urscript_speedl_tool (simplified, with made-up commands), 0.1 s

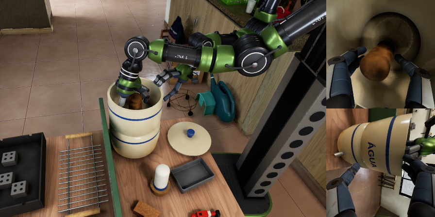R 55 560 733, -70 46 -55, -36 -89 -28, 96, tips 0 -57 146, 12 56 147, -12 56 146. L -48 577 651, 20 96 21, -66 29 -69, 64, tips 0 41 146, 12 -40 147, -12 -40 147. Base. Camera 806, 7 67 74, 100 -10 0

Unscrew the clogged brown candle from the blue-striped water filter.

right: speedl(in_tool([0.000, 0.000, 0.000, 0.00, 0.00, 0.00]), a=5)
right: rq_move(92)
right: set_thumb([0.000, 0.000, 0.000])
right: set_index([0.000, 0.000, 0.000])
right: set_middle([0.000, 0.000, 0.000])
left: speedl(in_tool([-0.005, 0.004, 0.001, -0.01, 0.44, 1.52]), a=5)
left: rq_move(125)
left: set_thumb([0.000, 0.000, 0.000])
left: set_index([0.000, 0.000, 0.000])
left: set_middle([0.000, 0.000, 0.000])
set_base([0.000, 0.000, 0.00])
